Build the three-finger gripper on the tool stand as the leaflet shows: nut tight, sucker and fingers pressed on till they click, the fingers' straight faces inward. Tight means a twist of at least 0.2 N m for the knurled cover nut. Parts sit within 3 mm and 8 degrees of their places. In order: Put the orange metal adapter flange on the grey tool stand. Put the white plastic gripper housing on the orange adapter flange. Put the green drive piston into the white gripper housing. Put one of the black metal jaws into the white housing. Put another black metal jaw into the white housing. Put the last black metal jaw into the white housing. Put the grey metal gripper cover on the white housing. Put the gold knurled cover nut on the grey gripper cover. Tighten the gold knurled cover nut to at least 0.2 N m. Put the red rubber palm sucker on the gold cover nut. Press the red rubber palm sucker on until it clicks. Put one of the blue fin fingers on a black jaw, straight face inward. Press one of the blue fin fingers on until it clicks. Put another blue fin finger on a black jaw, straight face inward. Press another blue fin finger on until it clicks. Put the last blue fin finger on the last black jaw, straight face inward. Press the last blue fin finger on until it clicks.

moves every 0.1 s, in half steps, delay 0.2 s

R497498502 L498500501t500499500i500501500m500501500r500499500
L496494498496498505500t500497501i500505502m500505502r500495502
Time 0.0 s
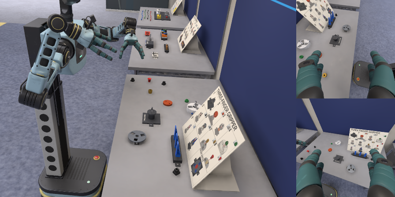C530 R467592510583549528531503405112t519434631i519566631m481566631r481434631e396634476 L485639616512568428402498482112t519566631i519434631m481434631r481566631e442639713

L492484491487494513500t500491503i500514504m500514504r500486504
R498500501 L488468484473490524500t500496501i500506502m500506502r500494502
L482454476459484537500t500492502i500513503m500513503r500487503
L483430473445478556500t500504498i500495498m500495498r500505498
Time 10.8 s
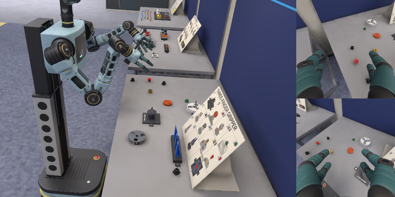C530 R504638583562564545559500419076t519454631i519546631m481546631r481454631e439672549 L509656693568564466455500411111t519563631i519437631m481437631r481563631e405659713

Re519486406
Re522478387
Re520466381
Re517456381
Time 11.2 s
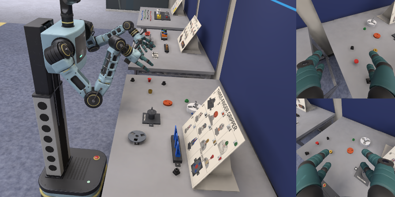C530 R504638583562564545559500419076t519454631i519546631m481546631r481454631e441671541 L509656693568564466455500411111t519563631i519437631m481437631r481563631e405659713

Re515446384 L497498499
Re509452409
hold
hold
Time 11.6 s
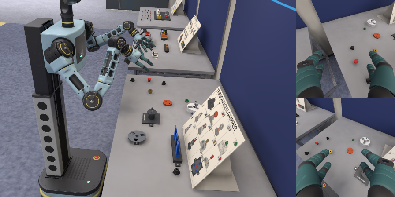C530 R504638583562564544558499419076t519454631i519546631m481546631r481454631e445664521 L509656693568564466455500411111t519563631i519437631m481437631r481563631e405659713

hold
hold
R506508501500502500500
R515518505500506500500
R531536511498514501500
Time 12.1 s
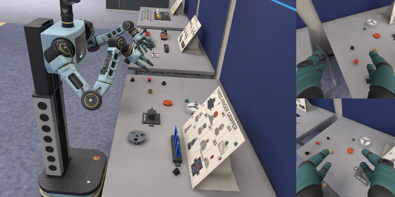C530 R504638583562564545559500419076t519454631i519546631m481546631r481454631e445660515 L509656693568564466455500411111t519563631i519437631m481437631r481563631e405659713

R549554519499522503500
R569576528498534504500
R587594533498542504500
R594606538498548501500
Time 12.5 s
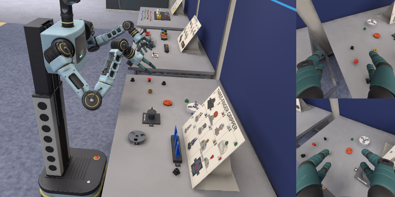C530 R509643584564565540553500415076t519454631i519546631m481546631r481454631e445661517 L509656693568564466455500411111t519563631i519437631m481437631r481563631e405659713

R598610540498548501500e516510570
R598612540500550500500e518504578
R597610538500550500500e521496586
R588606535499550498500e521490593
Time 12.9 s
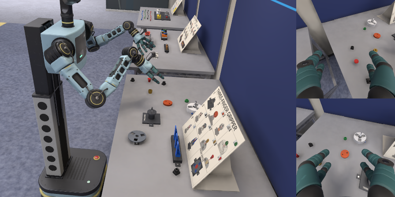C530 R525660590570568522530501405076t519454631i519546631m481546631r481454631e447664527 L509656693568565466455500410111t519563631i519437631m481437631r481563631e405659713

R576596531499546498500
R554584523499536498500
R533570515501524497500
R513552506
